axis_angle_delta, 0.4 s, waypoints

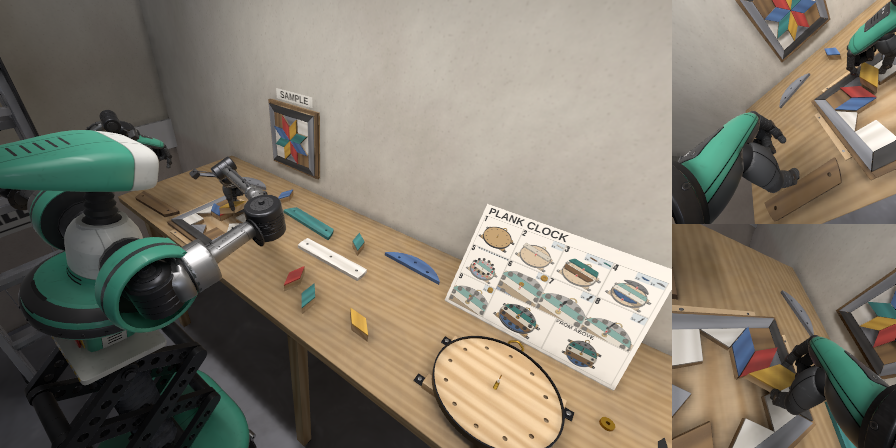R 528 171 71, 0 0 -100, 72 70 0, 21, tips 15 22 124, 15 71 125, 6 45 63, -10 42 56, -22 42 51. L 403 415 186, 1 0 -100, -100 0 -1, 28, tips 15 -17 124, 15 -77 126, 6 -43 74, -10 -40 66, -22 -39 59. Base. Camera -97 -832 764, 64 52 -57, 64 -77 2

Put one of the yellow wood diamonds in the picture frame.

right position: -0.7 0.0 -0.6; rotation: 0.69 0.63 -0.35 1.5; gripper: 0.5; thumb: 0.0 1.1 -0.2; index: 0.1 -1.1 -0.2; middle: 0.0 0.0 0.0; ring: 0.0 0.0 0.0; little: 0.0 0.0 0.0
left gripper: 2.9; thumb: 0.0 -0.1 0.0; middle: 0.0 0.0 0.0; ring: 0.0 0.0 0.0; little: 0.0 0.0 0.0
base: 0.0 0.0 0.0
